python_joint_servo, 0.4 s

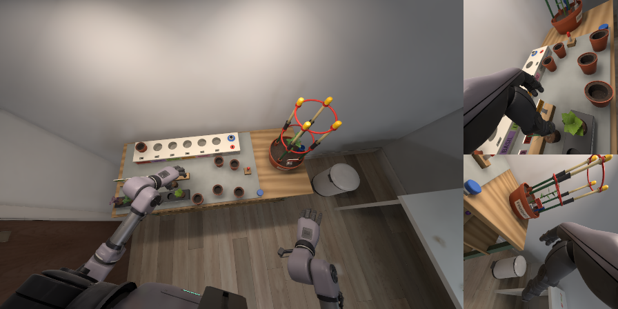R joints -43 22 133 150 47 -160, 281 -314 171, 24 -51 -83, 97 11 21, 96, tips 15 -12 123, 26 105 124, 5 106 125, -16 106 122, -40 102 103. L joints -28 28 123 32 -55 -12, 333 321 155, 1 0 -100, -91 42 -1, 66, tips 15 -6 124, 24 -87 126, 5 -87 125, -14 -88 122, -36 -84 110. Torso joints 674. Base. Camera 217 14 923, 38 9 -92, 23 -97 0
right.servo_j([-0.746, 0.379, 2.321, 2.618, 0.823, -2.796])
right.gripper.move(0.096)
right.move_thumb(0.015, -0.012, 0.123)
right.move_index(0.026, 0.105, 0.124)
right.move_middle(0.005, 0.106, 0.125)
right.move_ring(-0.016, 0.106, 0.122)
right.move_little(-0.040, 0.102, 0.103)
left.servo_j([-0.490, 0.495, 2.150, 0.551, -0.958, -0.204])
left.gripper.move(0.066)
left.move_thumb(0.015, -0.006, 0.124)
left.move_index(0.024, -0.087, 0.126)
left.move_middle(0.005, -0.087, 0.125)
left.move_ring(-0.014, -0.088, 0.122)
left.move_little(-0.036, -0.084, 0.110)
torso.move(0.674)
base.move(0.000, 0.000, 0.000)

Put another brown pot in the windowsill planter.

right.servo_j([-0.746, 0.379, 2.321, 2.619, 0.822, -2.796])
left.servo_j([-0.512, 0.152, 2.191, 0.500, -1.128, -0.627])
left.gripper.move(0.067)
left.move_thumb(0.015, -0.006, 0.125)
left.move_index(0.025, -0.087, 0.126)
left.move_middle(0.005, -0.088, 0.126)
left.move_little(-0.036, -0.087, 0.110)
